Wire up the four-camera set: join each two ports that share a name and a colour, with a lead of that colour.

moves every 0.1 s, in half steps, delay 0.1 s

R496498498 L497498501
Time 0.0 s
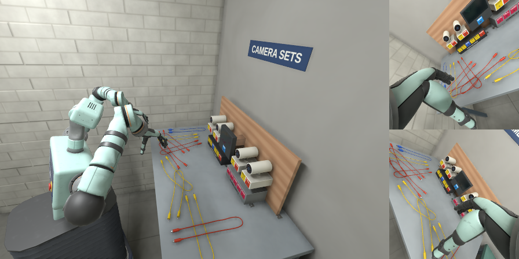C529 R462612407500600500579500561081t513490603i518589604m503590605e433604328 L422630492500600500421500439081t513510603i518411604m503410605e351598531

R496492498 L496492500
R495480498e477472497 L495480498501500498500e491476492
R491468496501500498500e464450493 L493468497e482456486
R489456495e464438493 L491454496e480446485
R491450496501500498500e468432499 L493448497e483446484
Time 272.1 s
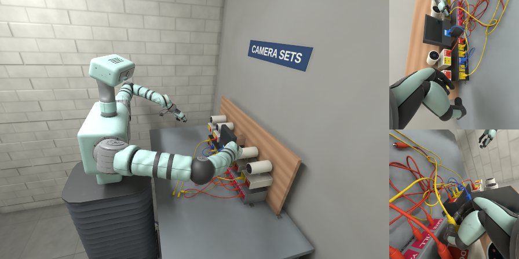C529 R556665451537592512469500595003t515528590i515547592m505538553e510604367 L483647543520587544409500541012t514478590i514443591m505464563e387596562

Rt500508497
Rt500510496i502491494
Rt500511495i502490493
R501496498t501514493i503487491
R503494499t501516492i503485490
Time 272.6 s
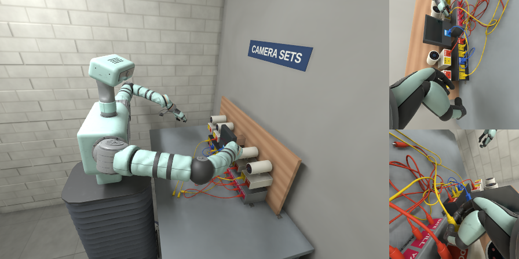C529 R557665451537592511469500595002t516528590i517547591m505538553e510604367 L483647543520587544409500541012t514478590i514443591m505464563e387596562

R507492499t501517491i502485490
R512492499i503485489
R512496499
R512496497
R515496496
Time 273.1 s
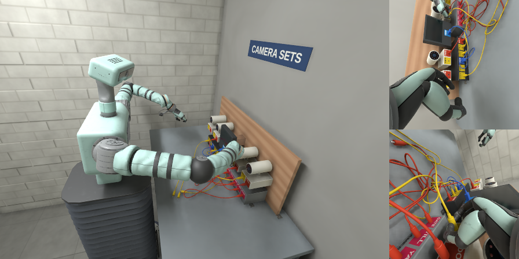C529 R558664451536592512469500595002t517529590i515547592m505538553e510605368 L483647543520587544409500541012t514478590i514443591m505464563e387596562

R518498495
R518498495
R519498495
hold
hold
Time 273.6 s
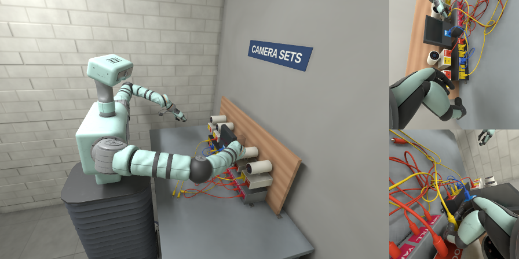C529 R559664451537592512469500595002t517529590i515548591m505538553e510606370 L482647543520587544409500541012t514478590i514443591m505464563e387597563

hold
R510498498 L505500493500518500500
R503498499500500500500t500512494i503487493 L502502486500536500500
R498496499t500504498i501495498 L500506470500546500500
Rt500499500i500501500 L501510452500554500500e506504501
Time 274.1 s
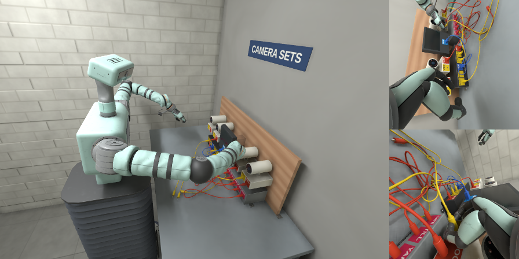C529 R559664451537592512468500595002t517529590i515548592m505538553e510606369 L483648539530587539421500561012t514478590i514443591m505464563e386592562

R498498499t500499500 L499514432500560500500e512540507
R495496498t500498500i500502500 L498518414500564500500e524566510
R481490494t500498500i500503500 L499522402500564500500e538586508
R463482486t499495501i499507500m500500501 L500520395500564500500
R442476473t498494501m500499505 L497520392500560500500
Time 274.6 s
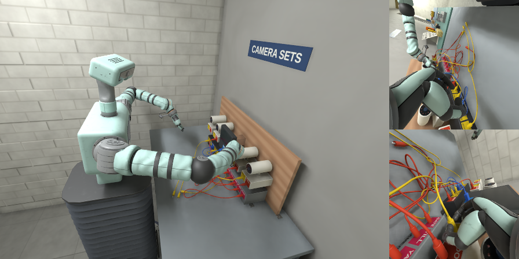C529 R555662451537592512469500595008t517525590i515552591m505538553e510602365 L485654516546587516468500595012t514478590i514443591m505464563e394609563

R433472460t498497500e489452441 L497522392500556500500
R445468437502504501500t498500500m500500505e481450428 L502520392499554502500
R466468413503510499500m500500505 L503520394499552502500
R492474398501510498500m500500505 L504522395500552500500
R510482391500510500500 L503522394500550500500
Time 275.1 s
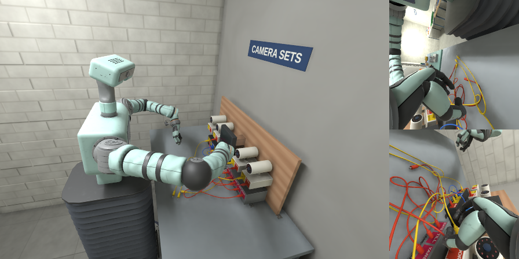C529 R545655432539591511474500597012t515522591i514556591m505537560e503591344 L486661486547588491519500598012t514478590i514443591m505464563e417628558

R516488389500510500500 L502522396500550500500
R517490392499510497500e457498433 L502522396498550499500
R513490395499510497500e454490441 L502522396498550499500
R510490393501512498500 L504522397500552500500
R504488391501512498500 L503520399500554500500
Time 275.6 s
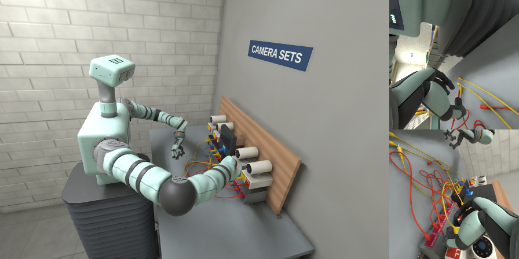C529 R550653401542591507484499599012t514522591i514556591m505537562e490590325 L487668456537588469564500577012t514478590i514443591m505464563e443638541

R499490393499512497500 L501522398500554500500
R492488394499512497500 L504522397500556500500
R485486395499514497500 L505522399500560500500
R472484398499516497500 L504520406498564499500
R461484404499516497500 L504520417499564497500
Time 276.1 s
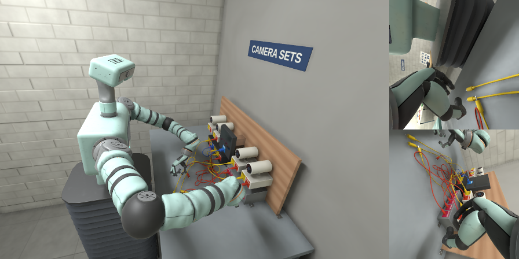C529 R547650371545590502497500600012t514522591i514556591m505537562e472586311 L488675427514588454595501530012t514478590i514443591m505464563e464639511

R454484421500518496500 L502532435501558498500
R451486442500518496500 L501546459501550498500
R456488461499520497500 L500546480498540499500
R464490478499520497500 L501538494498526499500
R478494490 L499522502501512498500
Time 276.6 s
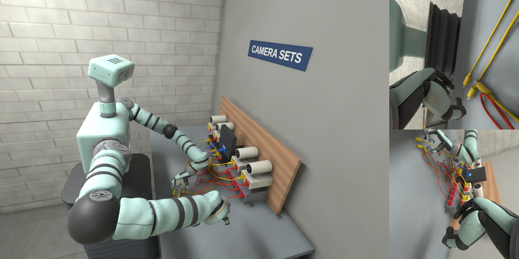C529 R536647355548588493515500599012t514522591i514556591m505537562e455578305 L489686416492587451599501486012t514478590i514443591m505464563e469637486

L498506504
R499496502500500500500 L499498502501500498500
hold
hold
hold
